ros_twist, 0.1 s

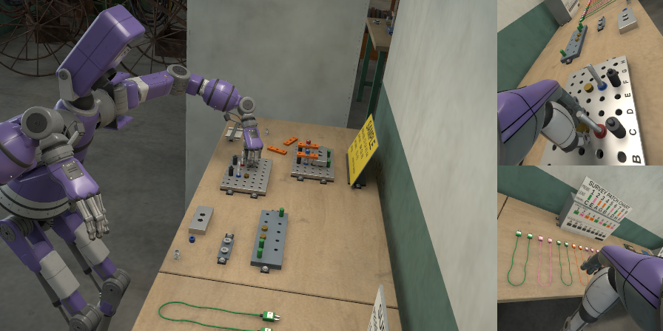R 375 -406 318, 0 0 -100, 92 -38 0, 96, tips 15 -12 123, 21 106 124, 4 106 125, -13 107 122. L 477 485 38, 0 0 -100, -65 76 0, 13, tips 14 -31 124, 25 -57 126, 6 -60 125, -11 -43 56. Base. Camera 939 -1139 954, -24 84 -48, 95 31 7

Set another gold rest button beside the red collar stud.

right_twist: {linear: {x: 0.000, y: 0.000, z: 0.000}, angular: {x: 0.00, y: 0.00, z: 0.00}}
right_gripper: {position: 0.096}
right_thumb: {thumb_x: 0.000, thumb_y: 0.000, thumb_z: 0.000}
right_index: {index_x: 0.000, index_y: 0.000, index_z: 0.000}
right_middle: {middle_x: 0.000, middle_y: 0.000, middle_z: 0.000}
right_ring: {ring_x: 0.000, ring_y: 0.000, ring_z: 0.000}
left_twist: {linear: {x: 0.000, y: 0.000, z: 0.000}, angular: {x: 0.00, y: 0.00, z: 0.00}}
left_gripper: {position: 0.015}
left_thumb: {thumb_x: 0.000, thumb_y: 0.010, thumb_z: 0.000}
left_index: {index_x: 0.000, index_y: 0.000, index_z: 0.000}
left_middle: {middle_x: 0.000, middle_y: 0.000, middle_z: 0.000}
left_ring: {ring_x: 0.000, ring_y: 0.000, ring_z: 0.000}
cmd_vel: {linear: {x: 0.000, y: 0.000}, angular: {z: 0.00}}
